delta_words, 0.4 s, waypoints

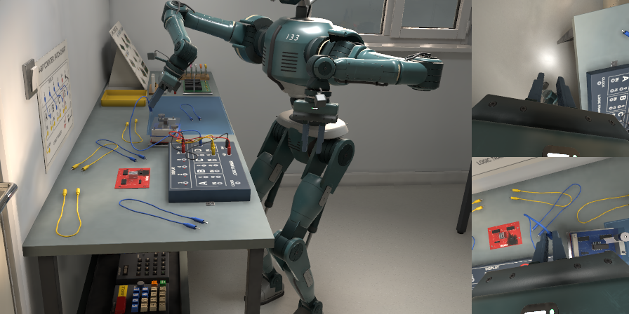R -265 448 1631, -53 84 -7, -15 -1 99, 10. L 215 443 1227, -4 99 -15, -95 1 30, 26. Base. Camera 628, 1 36 93, 100 -4 0

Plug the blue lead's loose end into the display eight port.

R right 114 down 19 near 100 tipnear 1 cw 1 tipleft 9 close 10 L right 0 B500500500
